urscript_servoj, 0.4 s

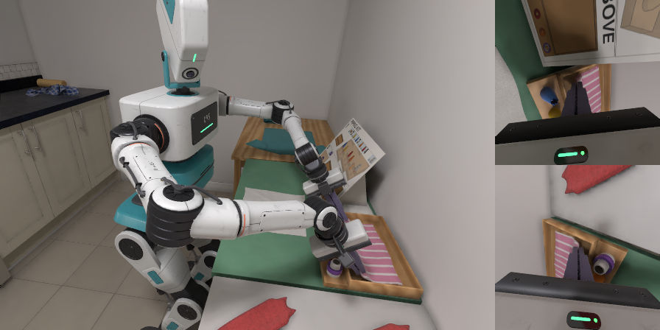R joints 88 45 -100 84 -100 41 -58, 660 -195 43, 53 31 -79, -80 -11 -59, 2. L joints 88 14 -100 83 -127 68 -5, 632 21 44, 59 -2 -81, 80 11 59, 2. Torso joints 297. Base. Camera 475 -746 577, -21 87 -45, 96 26 5
servoj([1.5351, 0.7824, -1.7534, 1.4718, -1.7369, 0.7134, -1.0069]) # right
rq_move(251) # right
servoj([1.5340, 0.2397, -1.7416, 1.4426, -2.2112, 1.1861, -0.0795]) # left
rq_move(251) # left
set_torso([0.297])
set_base([0.000, 0.000, 0.0000])

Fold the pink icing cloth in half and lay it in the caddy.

servoj([1.5373, 0.7842, -1.7533, 1.4751, -1.7381, 0.7163, -1.0042]) # right
rq_move(225) # right
servoj([1.5358, 0.2409, -1.7409, 1.4457, -2.2096, 1.1894, -0.0792]) # left
rq_move(225) # left
set_base([0.000, 0.000, -0.0003])
